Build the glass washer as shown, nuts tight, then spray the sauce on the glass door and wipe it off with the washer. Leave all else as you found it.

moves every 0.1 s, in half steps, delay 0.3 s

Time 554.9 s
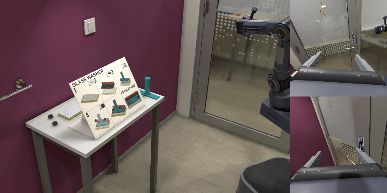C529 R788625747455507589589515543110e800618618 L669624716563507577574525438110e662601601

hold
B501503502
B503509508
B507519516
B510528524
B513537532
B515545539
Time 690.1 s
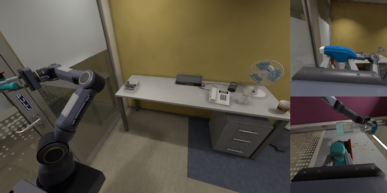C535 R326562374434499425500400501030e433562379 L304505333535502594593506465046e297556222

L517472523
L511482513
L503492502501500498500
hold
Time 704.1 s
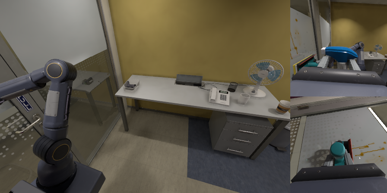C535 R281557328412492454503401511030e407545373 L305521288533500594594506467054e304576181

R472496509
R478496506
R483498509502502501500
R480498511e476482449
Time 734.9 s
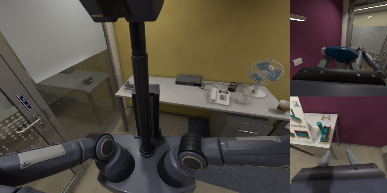C535 R464646223494571429400500508052e400565277 L547521230404501473473506596055e612578297

B494508533
B493509537
B492509541
B491510544
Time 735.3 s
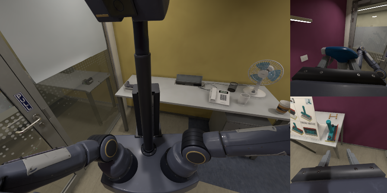C535 R476646224500571429400500500052e408565272 L559521237406501466466506594055e617578308

B490511548
B490512550
B489513553
B488513557
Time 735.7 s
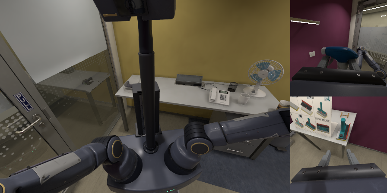C535 R495646226509571430401500487052e421565265 L576521249411501454454506589055e625578327

B488514561
B487515564
L496498502 B487516567
B486516568
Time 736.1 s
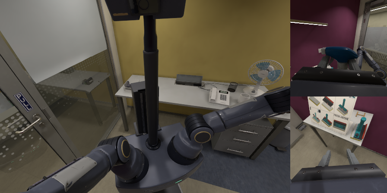C535 R520646232520571432404500471052e439565260 L595521269420500440440506580055e631578352

B486516570
B485516573
B484517577
B484518578
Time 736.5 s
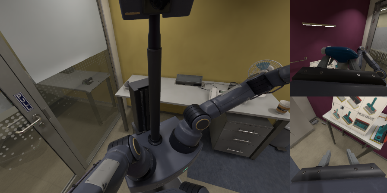C535 R548646246533571437412500453052e463565256 L615521296433500426426506567055e633578385

B483519580
B483519582
B483519582
B483519584
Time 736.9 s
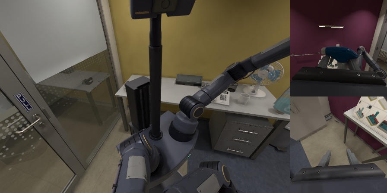C535 R576646268547571447425500434052e490565258 L629521332452501412412506548055e627578421

B482519584
B482519587
B482520587
B482520588
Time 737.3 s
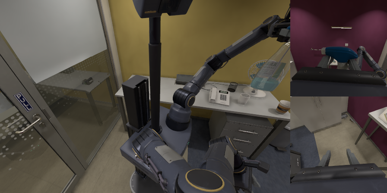C535 R600646298558571460444500417052e519565268 L636521373475501403403506525055e612578459

B482520588
B481520591
B481520589
B481520589
